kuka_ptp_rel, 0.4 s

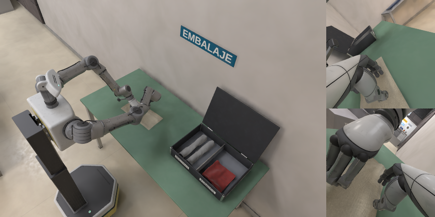R joints 69 17 -66 44 107 -60 -70, 740 -10 52, 3 2 -100, -8 100 1, 50, tips 13 18 134, 25 83 136, 6 84 135, -11 85 132. L joints 88 30 -128 84 21 10 61, 628 -18 54, 7 -1 -100, -7 100 -2, 49, tips 13 -18 134, 25 -84 136, 6 -84 135, -11 -84 131. Torso joints 794. Base. Camera -143 -1110 1603, 47 47 -75, 72 -69 2

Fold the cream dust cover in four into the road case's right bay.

R: PTP_REL {A1 -1.73, A2 -2.27, A3 0.78, A4 -3.59, A5 -1.13, A6 1.84, A7 -1.62}
R: GRIP(50.3)
L: PTP_REL {A1 -3.42, A2 -1.40, A3 0.10, A4 -3.93, A5 -0.65, A6 1.73, A7 -2.41}
L: GRIP(49.0)
